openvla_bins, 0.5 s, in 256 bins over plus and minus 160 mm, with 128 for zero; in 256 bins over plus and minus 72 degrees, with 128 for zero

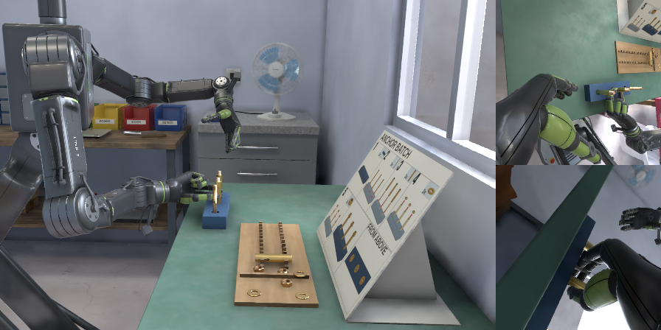R -86 82 1330, 99 6 -16, 17 -22 96, 12, tips 14 31 124, 24 58 125, 6 58 125, -10 43 56, -22 42 50. L -93 -100 1536, -47 53 -71, -73 -69 -3, 96, tips 15 12 123, 21 -106 124, 4 -106 125, -13 -107 122, -28 -104 102. Base. Camera 441, 2 -97 -23

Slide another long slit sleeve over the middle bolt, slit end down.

128 128 128 128 128 128 81 128 112 130 129 140 130 128 141 129 128 125 131 129 126 132 128 128 128 128 128 128 255 128 128 128 128 128 128 128 128 128 128 128 128 128 128 128 128 128 128
